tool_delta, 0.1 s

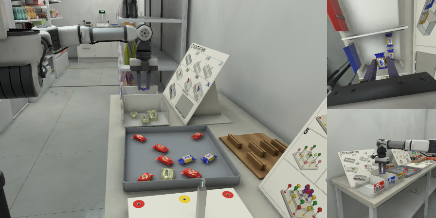R -80 295 1071, -1 100 -1, 97 1 23, 27. Base. Camera 1247, 1 35 94, 100 -2 0

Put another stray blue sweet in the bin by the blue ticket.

R529496540500501506497
